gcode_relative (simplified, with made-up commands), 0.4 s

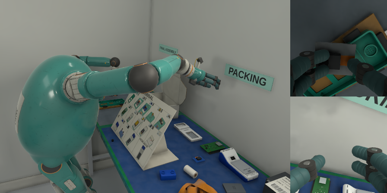R 619 -343 345, 87 -8 -49, 11 -93 34, 35, tips 0 -27 146, 12 26 147, -12 25 147. L 372 403 78, -3 3 -100, 76 -65 -4, 23, tips 0 20 145, 12 -20 146, -12 -20 146. Base. Camera -99 -1127 659, 40 85 -35, 91 -42 4

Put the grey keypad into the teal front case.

T1 G91 G1 X0.0 Y0.0 Z0.0 A0.0 B0.0 C0.0 S34.9
T2 G91 G1 X-35.4 Y-15.8 Z-2.1 A-0.3 B0.5 C16.7 S8.8
